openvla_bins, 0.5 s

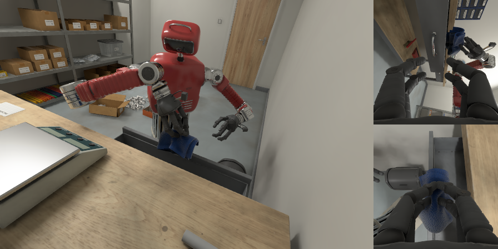R -17 31 655, 43 87 26, -41 44 -80, 0, tips 18 -2 147, 18 7 148, -18 9 144, -18 -14 147. L 155 38 887, -76 41 -50, -2 -79 -61, 41, tips 18 28 146, 18 -28 147, -18 -28 147, -18 28 147. Camera 578, 12 -84 -52

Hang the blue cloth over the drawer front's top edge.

139 121 152 128 128 128 0 128 128 128 128 128 128 128 128 128 128 128 128 128 128 128 128 128 128 82 128 128 128 128 128 128 128 128 128 128 128 128
